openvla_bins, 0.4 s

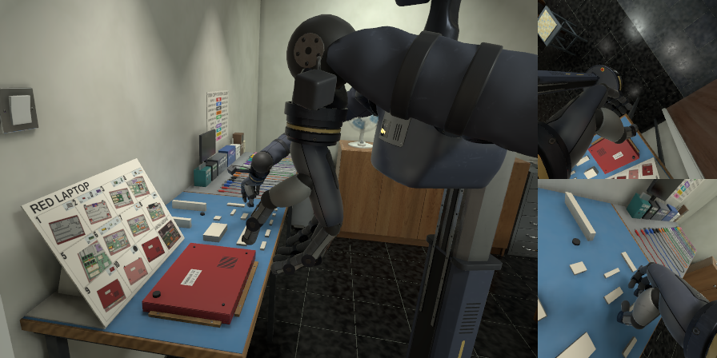R -83 101 1268, -5 96 29, -35 -28 89, 15, tips 17 25 106, 17 68 107, 6 43 74, -10 40 66, -22 39 60. L -2 82 387, -67 68 31, -73 -68 -7, 31, tips 15 -24 124, 21 -70 125, 4 -69 125, -12 -69 122, -28 -72 110. Base. Camera 522, 4 -96 -29

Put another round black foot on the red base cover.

151 120 196 126 163 139 40 128 128 128 128 128 128 128 128 128 128 128 128 128 128 128 128 128 128 128 128 128 82 128 128 128 128 128 128 128 128 128 128 128 128 128 128 128 128 128 128
